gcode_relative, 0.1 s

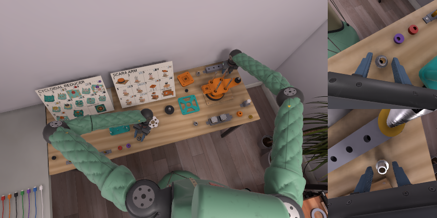R 1006 -248 42, 1 0 -100, 8 -100 0, 46. L 423 378 42, -56 26 -79, 43 90 0, 46. Base. Camera 170 178 1329, 35 3 -94, 8 -100 0

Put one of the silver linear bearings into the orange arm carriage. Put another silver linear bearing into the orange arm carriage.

T1 G91 G1 X-0.3 Y-0.4 Z0.3 A0.0 B0.1 C0.0 S5.7
T2 G91 G1 X0.0 Y-0.2 Z-0.6 A0.0 B0.0 C0.0 S5.6
